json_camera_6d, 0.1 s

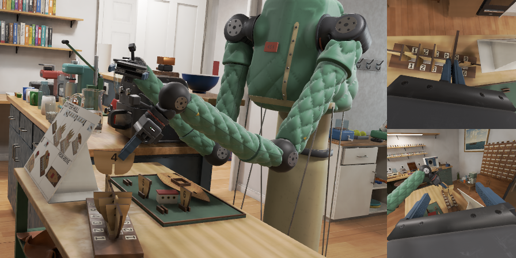R -236 -199 1601, -3 22 -97, -97 -23 -3, 110. L -191 70 1230, -67 74 -2, -23 -18 96, 5. Base. Camera 466, 9 -98 -15
{"right": {"position": [-0.236, -0.199, 1.601], "rotation": [0.233, -0.947, -0.223, -0.972, -0.233, -0.028], "gripper": 0.110}, "left": {"position": [-0.191, 0.070, 1.230], "rotation": [-0.706, -0.646, -0.289, -0.230, -0.176, 0.957], "gripper": 0.005}, "base": [0.000, 0.000, 0.000]}

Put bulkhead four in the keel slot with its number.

{"right": {"position": [-0.236, -0.199, 1.602], "rotation": [0.234, -0.946, -0.224, -0.972, -0.234, -0.029], "gripper": 0.110}, "left": {"position": [-0.194, 0.081, 1.223], "rotation": [-0.700, -0.641, -0.315, -0.265, -0.178, 0.948], "gripper": 0.000}, "base": [0.000, 0.000, 0.000]}
